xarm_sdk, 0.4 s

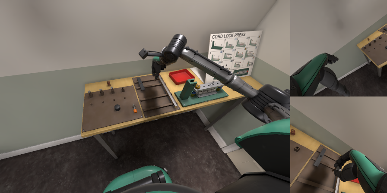R 540 -230 128, 1 0 -100, 99 -15 1, 6, tips 15 36 125, 24 56 126, 6 57 125, -10 42 57, -22 42 52. L 351 349 370, 0 -1 -100, -100 0 0, 96, tips 15 12 123, 21 -106 124, 4 -106 125, -13 -107 122, -28 -104 102. Base. Head -18 42. Camera 144 -26 479, 60 -23 -77, -31 -95 5
right.set_servo_cartesian([540.1, -230.2, 128.2, 179.6, 0.1, 81.6])
right.set_gripper_position(49)
right.move_thumb(15.0, 36.1, 124.5)
right.move_index(23.9, 55.8, 125.9)
right.move_middle(6.4, 57.4, 124.9)
right.move_ring(-9.7, 41.8, 57.0)
right.move_little(-21.7, 41.5, 51.7)
left.set_servo_cartesian([351.5, 349.1, 370.1, 180.0, -0.3, -90.1])
left.set_gripper_position(850)
left.move_thumb(15.1, 12.0, 123.1)
left.move_index(21.1, -105.7, 124.2)
left.move_middle(4.0, -106.2, 125.3)
left.move_ring(-12.5, -106.9, 121.5)
left.move_little(-28.1, -104.4, 102.2)
base.move(0.0, 0.0, 0.0)
head.move(-18.0, 42.1)

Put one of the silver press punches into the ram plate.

right.set_servo_cartesian([512.0, -327.4, 147.5, 179.9, 0.0, 83.5])
right.set_gripper_position(0)
right.move_thumb(16.0, 44.3, 122.2)
right.move_index(22.8, 50.5, 124.2)
right.move_middle(6.2, 54.1, 123.5)
right.move_ring(-10.2, 42.3, 56.5)
right.move_little(-21.4, 41.5, 51.7)
left.set_servo_cartesian([351.2, 349.1, 370.2, 180.0, -0.2, -90.0])
base.move(-0.1, 0.0, 0.0)
